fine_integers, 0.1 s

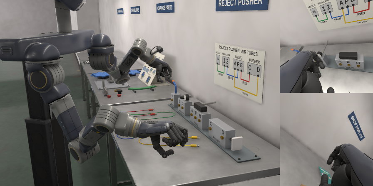R 590 -281 228, 61 0 -79, 75 31 58, 14, tips 17 26 106, 17 67 107, 6 44 75, -10 40 66, -22 39 59. L 340 420 279, 27 -2 -96, -32 -94 -7, 31, tips 16 -14 111, 16 -76 108, 6 -44 75, -10 -40 66, -21 -38 60. Base. Camera 802 -1098 631, -36 90 -25, 93 36 -4
58986,-28080,22820,14986,20745,5203,1420,1677,2631,10645,1721,6749,10735,621,4352,7450,-998,4014,6625,-2170,3898,5926,34000,41963,27859,-30453,5220,-4201,3123,1578,-1370,11149,1609,-7608,10813,594,-4378,7469,-1016,-4027,6617,-2138,-3846,6020,0,0,0

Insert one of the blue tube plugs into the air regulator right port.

59021,-28106,22804,14988,20744,5201,1418,1688,2649,10584,1672,6754,10733,616,4367,7491,-970,4035,6604,-2143,3894,5961,32437,43316,23817,-31309,1622,-2744,1777,1723,-2444,10638,1674,-6911,10774,616,-4359,7462,-1002,-4076,6692,-2070,-3869,6043,-4,2,0
